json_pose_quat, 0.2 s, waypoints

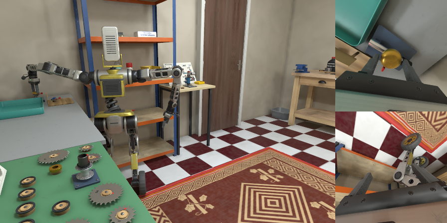R 62 -414 602, 14 32 -94, -91 40 0, 110. L 291 722 909, 0 0 -100, 69 72 0, 65. Base. Camera -1733 -201 1244, 95 -13 -28, -14 -99 -2
{"right": {"position": [0.062, -0.414, 0.602], "rotation": [0.148, -0.537, 0.825, 0.095], "gripper": 0.110}, "left": {"position": [0.291, 0.722, 0.909], "rotation": [0.001, -0.374, -0.928, 0.000], "gripper": 0.065}, "base": [0.000, 0.000, 0.000]}

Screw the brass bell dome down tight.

{"left": {"position": [0.291, 0.722, 0.910], "rotation": [0.002, -0.375, -0.927, 0.000], "gripper": 0.046}}
